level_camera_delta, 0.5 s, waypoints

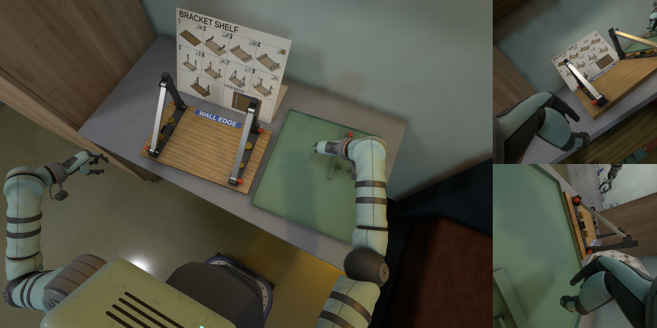R 217 771 362, 12 90 42, -97 1 26, 12, tips 13 22 104, 13 57 105, 6 36 62. L -506 725 300, 33 93 13, -37 26 -89, 13, tips 13 -22 104, 13 -57 106, 6 -37 62. Base. Camera 833, -5 92 38, 100 5 0

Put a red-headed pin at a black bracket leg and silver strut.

R507507504499500501501t500499500i501500500m500500500 L507500504499500501499t501500500i500500500m500500500 B598442501
